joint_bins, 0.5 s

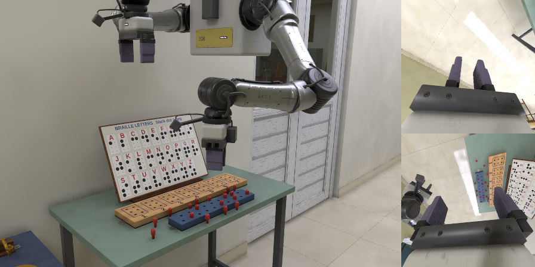R joints 81 -15 -73 56 72 -101 68, 540 178 572, 0 0 -100, 0 -100 0, 94. L joints 18 44 -19 91 47 -96 -41, 476 429 321, 0 0 -100, -82 -57 0, 26. Torso joints 684. Base. Camera 1042 1014 581, -64 -73 -22, -75 66 1

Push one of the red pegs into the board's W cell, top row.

128 128 128 127 128 128 128 255 128 128 128 128 128 128 128 72 128 79 126 81
